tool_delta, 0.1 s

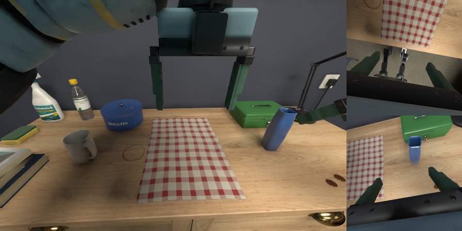R 354 148 241, -8 77 64, 99 1 11, 110. L 38 89 196, 0 100 0, 100 0 0, 110. Base. Head 0 31. Camera 1231, 0 51 86, 100 0 0

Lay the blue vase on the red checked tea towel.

R500500500 L500500500 B502482502
